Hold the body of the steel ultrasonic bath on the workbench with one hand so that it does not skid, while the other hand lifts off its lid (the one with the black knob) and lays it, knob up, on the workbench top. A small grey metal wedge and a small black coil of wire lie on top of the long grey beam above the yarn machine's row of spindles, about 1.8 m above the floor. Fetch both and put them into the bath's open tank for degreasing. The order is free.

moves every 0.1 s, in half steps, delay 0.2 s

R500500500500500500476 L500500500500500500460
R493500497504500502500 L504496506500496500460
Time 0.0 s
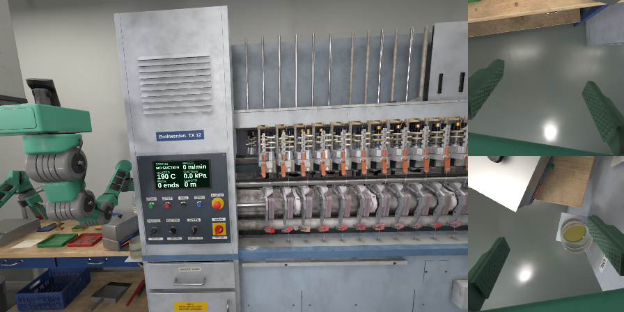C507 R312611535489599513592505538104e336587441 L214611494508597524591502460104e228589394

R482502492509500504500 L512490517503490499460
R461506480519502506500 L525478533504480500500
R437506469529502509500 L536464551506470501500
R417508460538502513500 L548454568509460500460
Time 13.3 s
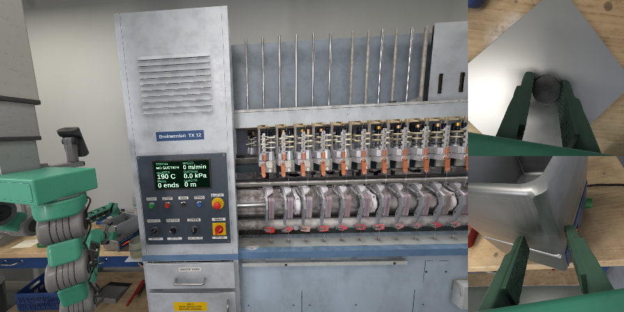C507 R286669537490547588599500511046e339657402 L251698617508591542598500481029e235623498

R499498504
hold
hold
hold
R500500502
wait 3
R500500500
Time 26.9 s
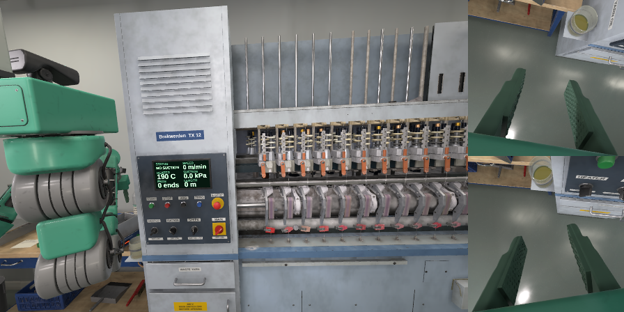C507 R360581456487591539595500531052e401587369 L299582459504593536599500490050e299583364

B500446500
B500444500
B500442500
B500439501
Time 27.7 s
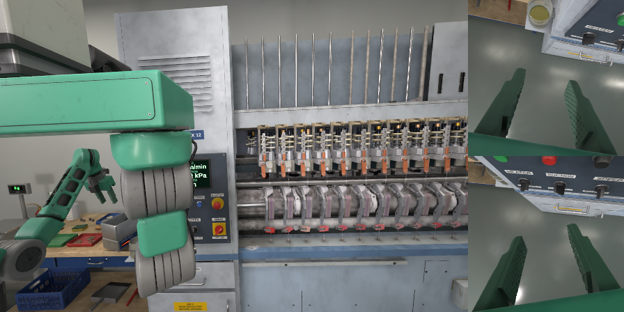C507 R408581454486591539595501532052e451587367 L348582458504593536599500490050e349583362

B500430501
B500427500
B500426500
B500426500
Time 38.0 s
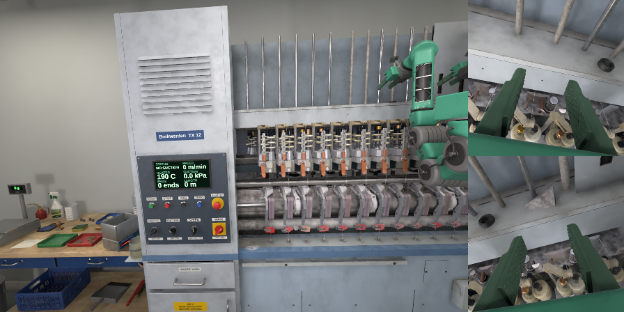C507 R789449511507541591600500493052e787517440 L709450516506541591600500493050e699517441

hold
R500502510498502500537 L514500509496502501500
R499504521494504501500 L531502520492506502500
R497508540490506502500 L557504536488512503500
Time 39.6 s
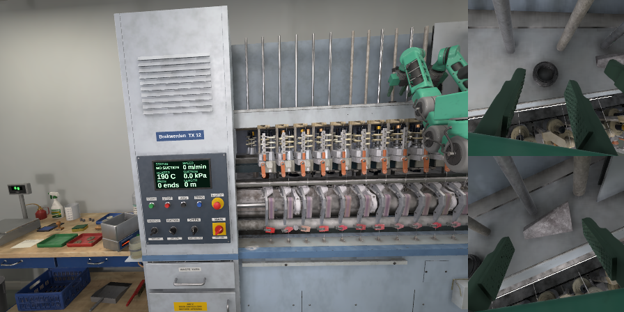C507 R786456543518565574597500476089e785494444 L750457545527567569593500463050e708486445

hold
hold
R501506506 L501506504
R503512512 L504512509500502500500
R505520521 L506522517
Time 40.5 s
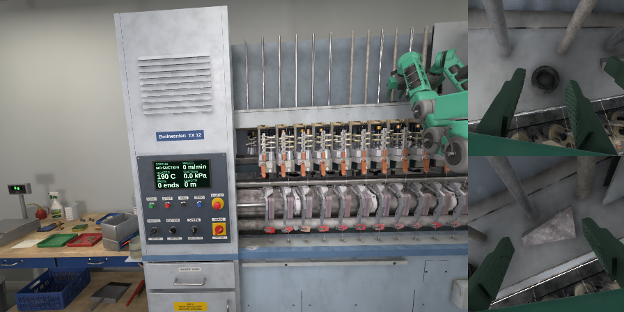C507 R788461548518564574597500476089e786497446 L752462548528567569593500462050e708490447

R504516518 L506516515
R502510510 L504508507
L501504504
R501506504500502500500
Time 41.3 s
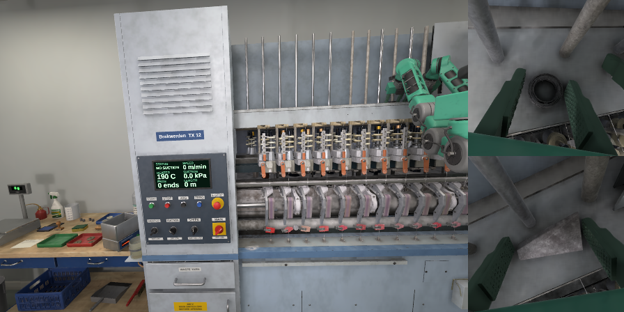C507 R789465552519564575597500476089e786498447 L753466552528567569593500462050e709491448

R500504502500500500460 L500502500500500500460
R500504502500500500460 L500502500500500500460
R500504500500500500460 L502500500500500500460
R500502500498500500490 L500498500500500500490
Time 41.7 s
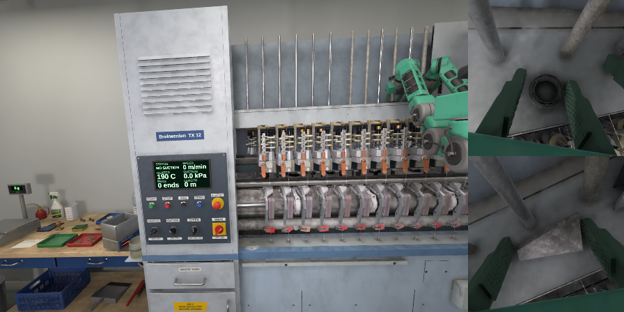C507 R789465553519564575597500476081e786499447 L753466552528567569593500462041e709492448

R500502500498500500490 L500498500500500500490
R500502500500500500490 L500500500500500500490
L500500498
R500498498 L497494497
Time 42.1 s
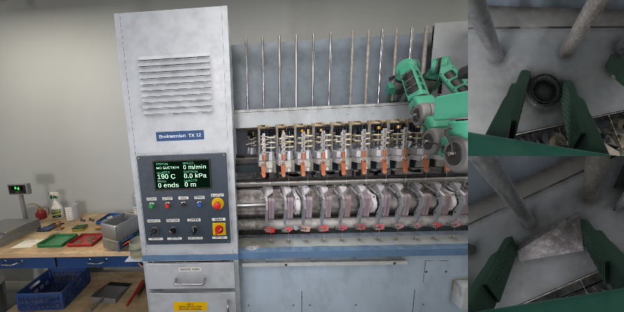C507 R789465553519564574597500476079e786499447 L753466552528567569593500462039e709492448

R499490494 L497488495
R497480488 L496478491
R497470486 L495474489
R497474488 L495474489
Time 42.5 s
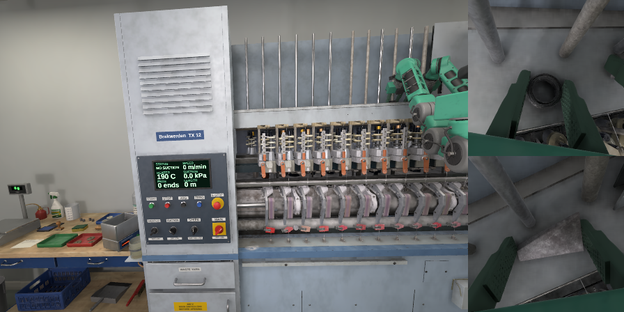C507 R788463551519564575597500475079e786497447 L753464551528567569593500462039e708490447

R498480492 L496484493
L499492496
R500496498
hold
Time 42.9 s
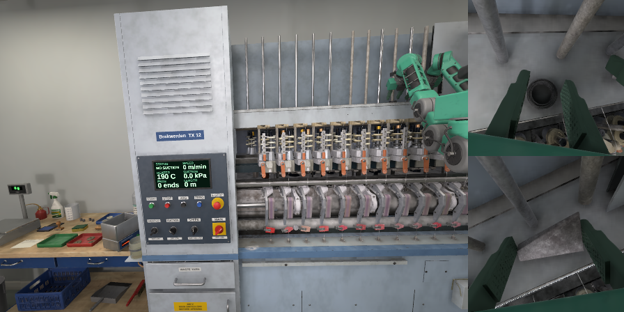C507 R788459550519564575597500475079e786494445 L752460550528567569593500462040e708486446

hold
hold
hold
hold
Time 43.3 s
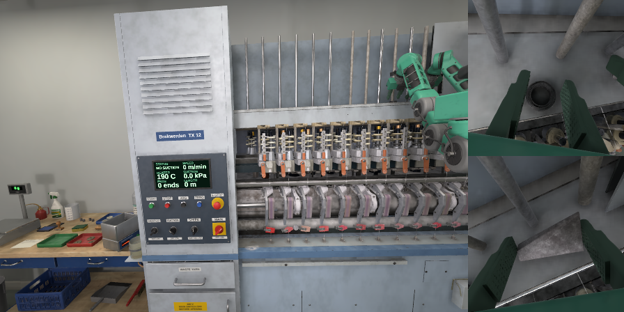C507 R788459550519564575597500475079e786494445 L752460550528567569593500462039e708486446

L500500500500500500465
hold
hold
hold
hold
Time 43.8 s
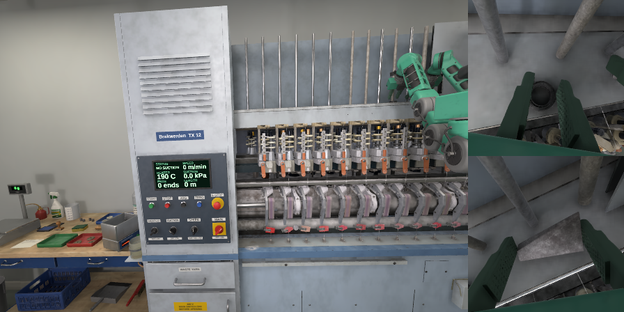C507 R788459550519564575597500475079e786494445 L752460550528567569593500462029e708486446

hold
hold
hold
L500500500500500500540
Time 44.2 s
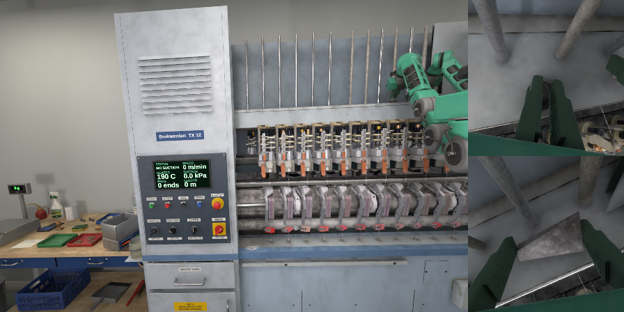C507 R788459550519564575597500475079e786494445 L752460550528567569593500462001e708486446

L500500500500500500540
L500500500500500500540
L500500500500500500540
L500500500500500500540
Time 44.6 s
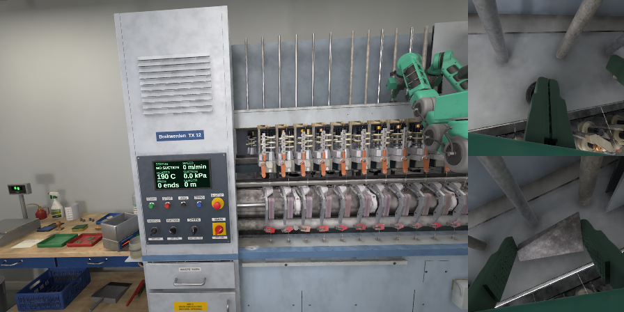C507 R788459550519564575597500475079e786494445 L752460550528567569593500462000e708486446

L500500500500500500540
L500500500500500500540
L500500500500500500533
hold
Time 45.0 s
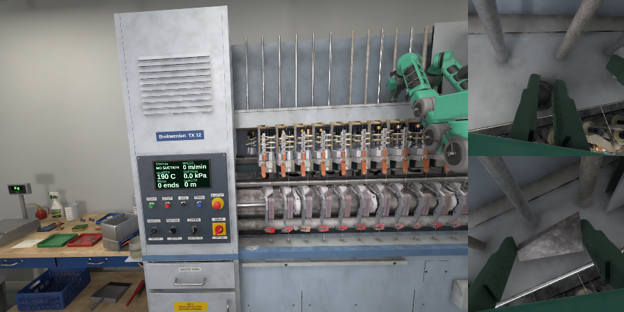C507 R788459550519564575597500475079e786494445 L752460550528567569593500462026e708486446

hold
hold
hold
hold
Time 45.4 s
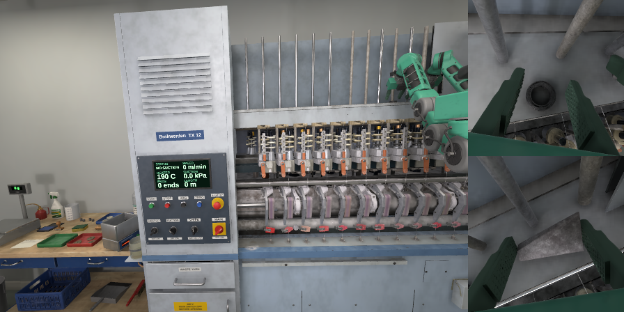C507 R788459550519564575597500475079e786494445 L752460550528567569593500462054e708486446

L500504500
L500510500
L498520500
L498526500
L498526500
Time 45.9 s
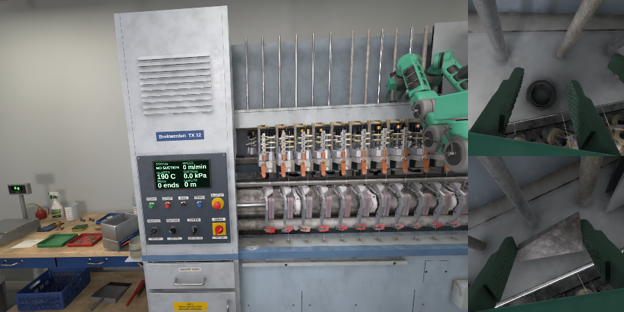C507 R788459550519564575597500475079e786494445 L752462549528567569593500462054e708489447

L500518498
L500510500
hold
hold
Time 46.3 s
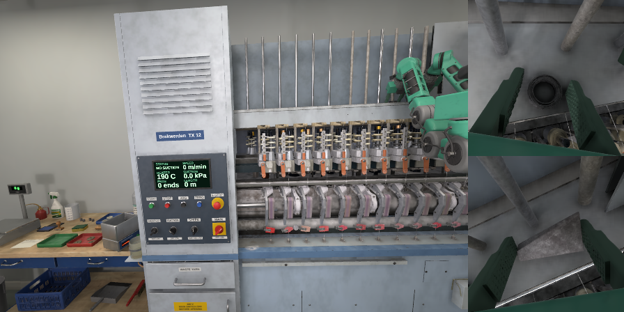C507 R788459550519564575597500475079e786494445 L752466549528567569593500462054e709495448

L500502500498500500460
L500502500500500500490
L500502500500500500490
L502502502500500500460
L502502502498500500490
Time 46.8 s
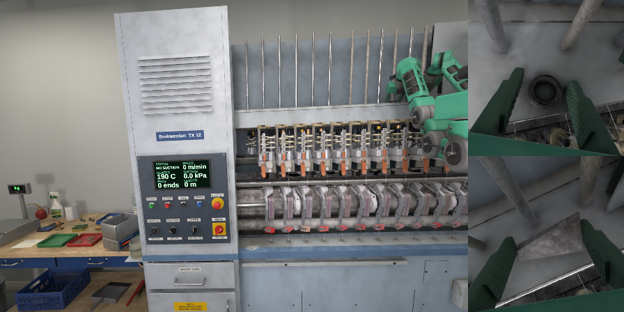C507 R788459550519564575597500475079e786494445 L752466549528567569593500462054e709495448

L500502500500500500460
L500500500500500500460
L500500500500500500460
L500500500500500500490
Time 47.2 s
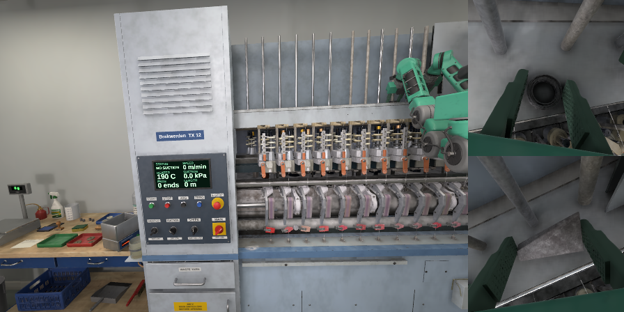C507 R788459550519564575597500475079e786494445 L752466550528567569593500462041e709495448

L500500500500500500490
L500498500500500500490
L500494500
L500486498
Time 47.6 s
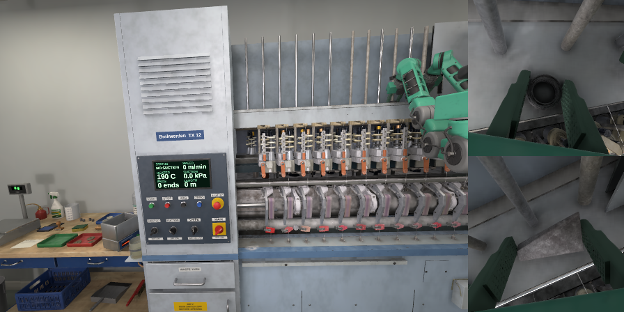C507 R788459550519564575597500475079e786494445 L752467550528567569593500462039e709494448

L500476498
L500470498
L500474500
L500480500
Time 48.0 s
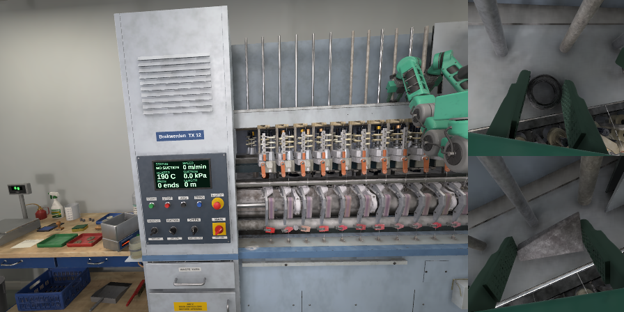C507 R788459550519564575597500475079e786494445 L752463549528567569593500462039e708489447

hold
L500496500
hold
hold
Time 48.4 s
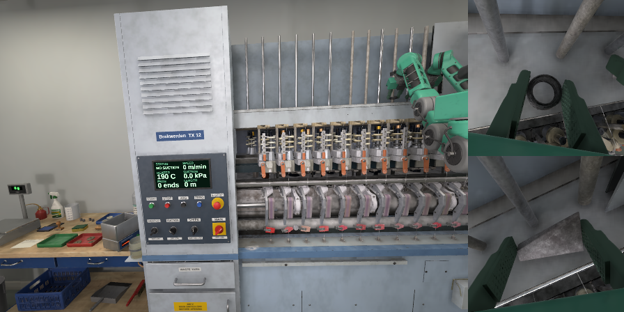C507 R788459550519564575597500475079e786494445 L752460549528567569593500462039e708486446

R500496490 L495494489
R501490475 L488488474
R502484454500498500500 L473480453502498500500
R502480436502496500500 L458476434504496499500
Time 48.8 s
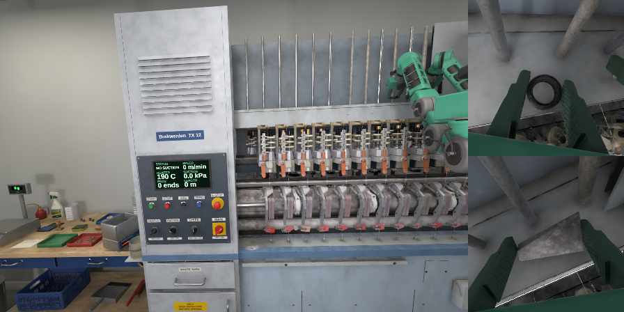C507 R788458547519564575597500476079e786494445 L751459547528567569593500462039e708487446

R497478423506490499500 L440478426509492496500
R491482414510482498500 L423482423513488495500
R484486411514476499500 L413488425517486494500
R481488408518474498500 L409488424519486496500
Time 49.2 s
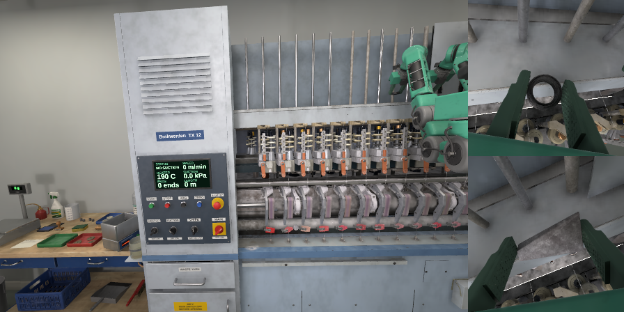C507 R787454533514560579599500483079e786502443 L740454533526561575594500467039e706499445

R479488408518474498500 L408490429519484496500
R481488416516474498500 L415490433516486496500
R485490436512480499500 L433492450511488495500
R490494457508486500500 L455494465508492498500
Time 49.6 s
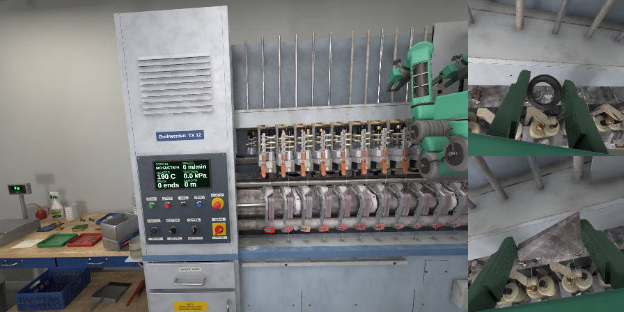C507 R783451513498548588600500503079e787513439 L720452517520548585597500477039e700512441

R495498479 L478498485504496499500
L493498495502498500500
hold
hold
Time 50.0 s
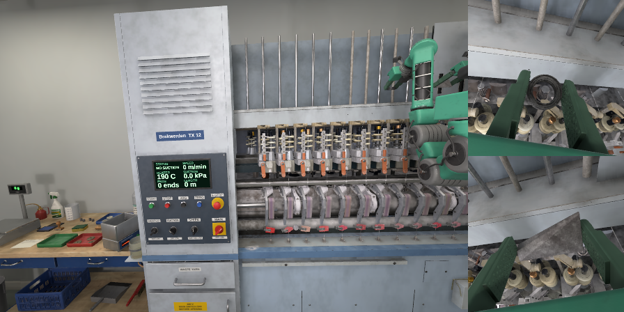C507 R782451508494546589600500507079e788515438 L716451514518545587598500480039e698515440

hold
L500500500 B499502500
B497506500
B495513501
B492520501
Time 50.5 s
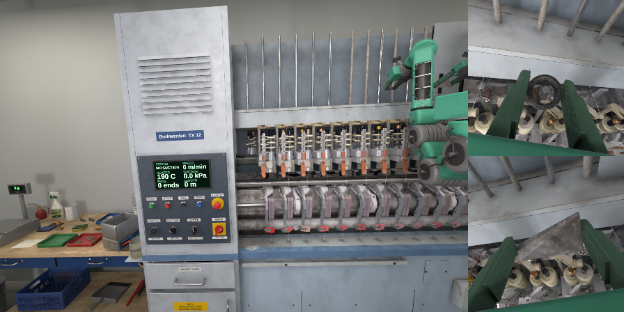C507 R781451508494546589600500507079e787515437 L715451513518545587598500480039e698515440

B488527501
B485533501
B483539502
B482544502
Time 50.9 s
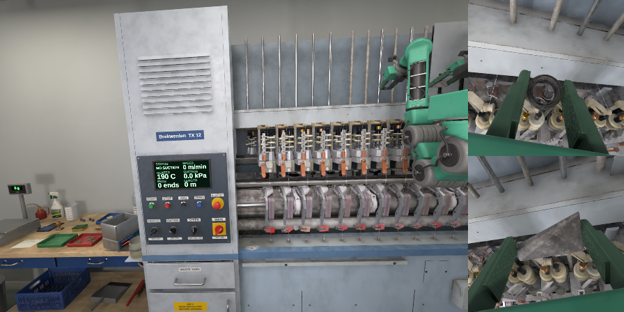C507 R770451504493546588600500507079e776515434 L703451509517545587598500481039e686515436

B479549502
B477553502
B476556502
B474560503
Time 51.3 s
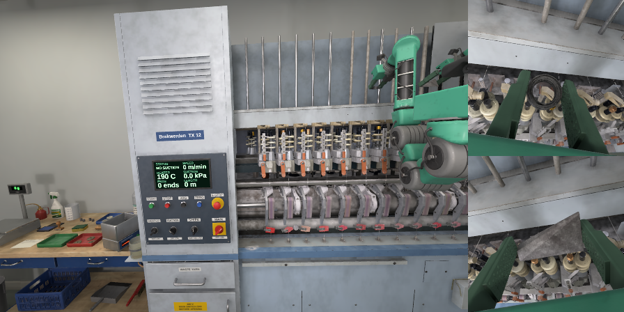C507 R748451497493546588600500508079e754515427 L681451502517545588598500481039e665515428

B473563503
B472565503
B472566503
B471567503
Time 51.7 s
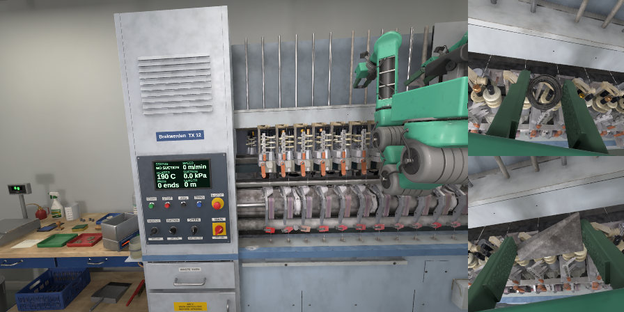C507 R719451488492546588600500509079e726515417 L653451492516545588598500482039e637515418

B471567503
B471566502
B472565502
B474562503
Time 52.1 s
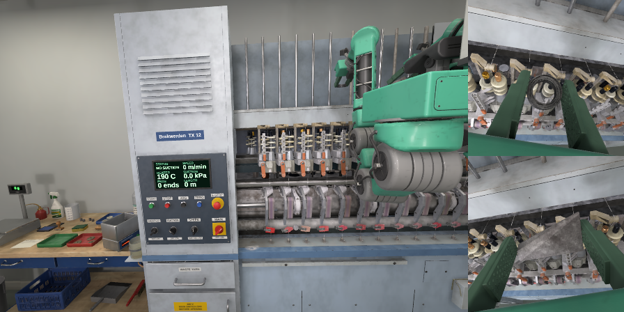C507 R688451477492546588600500510079e696515407 L622451481515545588599500483039e607515407

B475558503
B476556503
B478551502
B480547502
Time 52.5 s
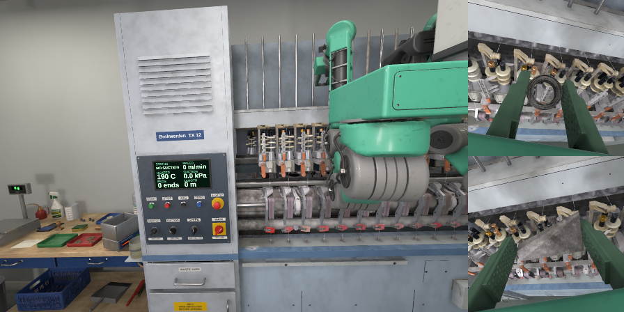C507 R661451468491546588599500510079e670515397 L595451470515545588599500484039e580515397

B482542502
B484536501
B487530501
B490523501
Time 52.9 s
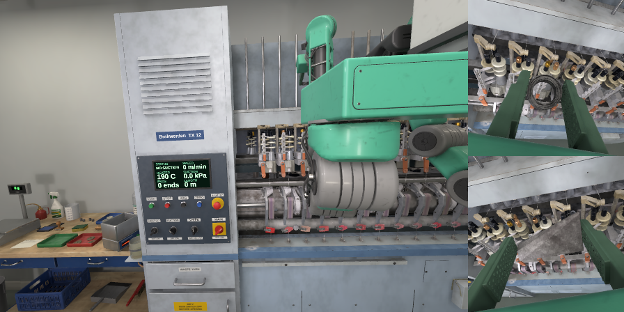C507 R640451460490546588599500511079e651515390 L573451462514545588599500484039e561515389

B493517501
B495511500
hold
hold
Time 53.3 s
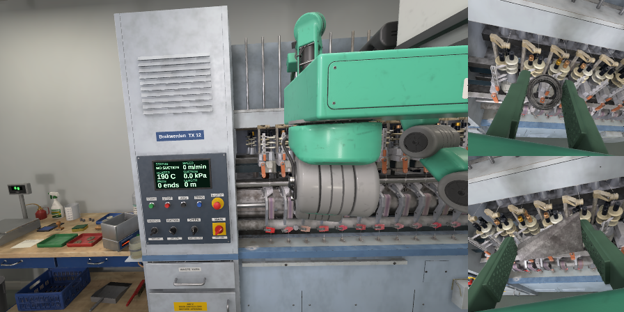C507 R633451458490546588599500511079e642515387 L567451460514545588599500484039e553515386

hold
hold
R500502500 L500502500
R504518501498500500500 L496518501498500500500
R510542500496500499500 L490542502494500501500
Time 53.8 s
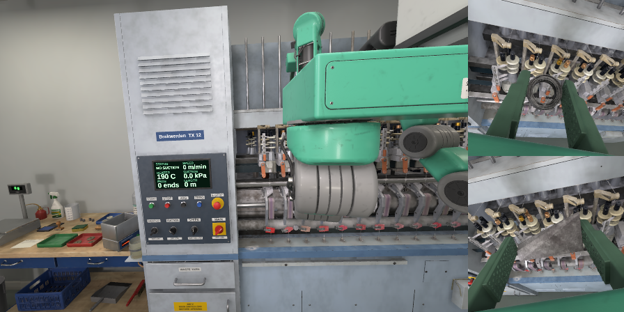C507 R634451458490546588599500511079e643516387 L567451460514545588599500484039e553515386

R519578503489500498500 L480578504488500502500
R525606503486500499500 L474608505482500503500
R529630505484500499500 L469630506478500504500
R529636503484500499500 L468636504478500504500
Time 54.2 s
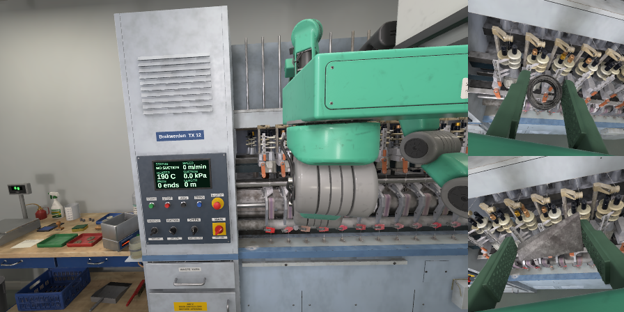C507 R637466458491551585599500511079e645526386 L563466460514552585599500484039e550525385

R531640502481500497500e526582440 L466638504476500504500
R531640504481500497500 L466638504476500504500
R529638503481500497500 L466638504476500504500
R527636503484500499500 L468636502478500504500
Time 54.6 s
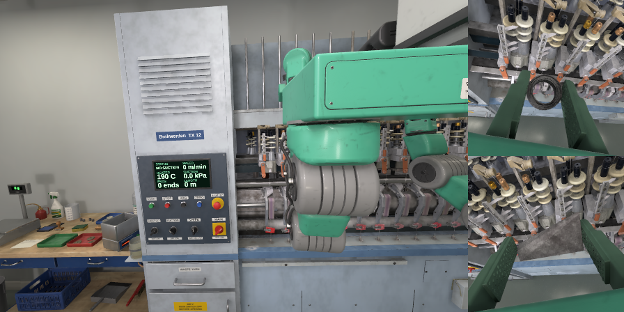C507 R642490458491560580599500511079e651544377 L558490461512563577599500484039e544542381

R518636497484500499500 L475636497478500504500
R507640493481502497500 L484638489478502504500
R489636486481500497500 L492636481478502504500
R476636480483500497500 L499636474478500502500
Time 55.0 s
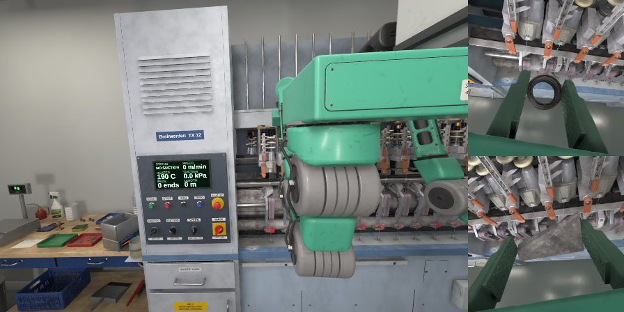C507 R647522458492570571599500511079e653562370 L551522461511575565599500484039e541557374

R469638475484500499500e491546465 L505640471476500502500e499558437
R469634475484500499500 L506636468478500504500
R469634477484500499500 L506634468478500504500
R469636475483500497500 L506636468478500504500
